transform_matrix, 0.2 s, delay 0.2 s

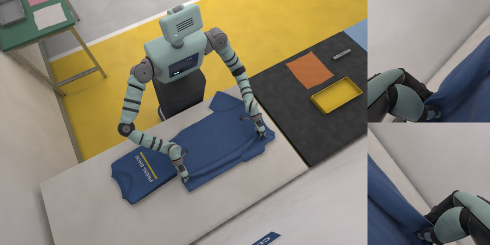R 631 -280 854, 49 -14 -86, 87 -1 50, 0, tips 10 31 105, 18 39 104, 3 39 105. L 622 261 854, 50 -2 -87, -86 3 -50, 0, tips 12 -29 105, 18 -41 105, 3 -40 106. Base. Camera 727 -314 2051, -33 15 -93, 47 88 -3
right matrix: 0.073 0.867 0.493 0.631 0.991 -0.006 -0.137 -0.280 -0.116 0.499 -0.859 0.854; gripper: 0.000; thumb: 0.010 0.031 0.105; index: 0.018 0.039 0.104; middle: 0.003 0.039 0.105
left matrix: -0.038 -0.865 0.501 0.622 -0.999 0.034 -0.017 0.261 -0.003 -0.501 -0.866 0.854; gripper: 0.000; thumb: 0.012 -0.029 0.105; index: 0.018 -0.041 0.105; middle: 0.003 -0.040 0.106
base: 0.000 0.000 0.000

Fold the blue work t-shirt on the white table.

right matrix: 0.074 0.867 0.493 0.631 0.991 -0.006 -0.137 -0.280 -0.116 0.499 -0.859 0.854; thumb: 0.017 0.065 0.088; index: 0.014 0.019 0.092; middle: 0.005 0.029 0.099
left matrix: -0.038 -0.865 0.501 0.622 -0.999 0.034 -0.016 0.261 -0.003 -0.501 -0.866 0.854; gripper: 0.037; thumb: 0.013 -0.013 0.105; index: 0.017 -0.064 0.105; middle: 0.004 -0.063 0.105
